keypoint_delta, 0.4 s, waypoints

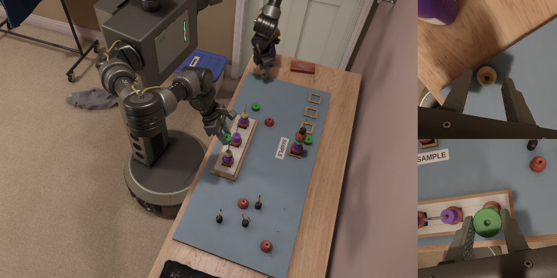R 63 1028 762, 40 91 -11, -28 0 -96, 35. L 268 1171 1266, 19 98 8, 41 0 -91, 41. Camera 1236, 0 81 59, 100 0 0

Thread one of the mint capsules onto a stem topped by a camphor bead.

R513509497499499495501499504 L500516500501500500501500500
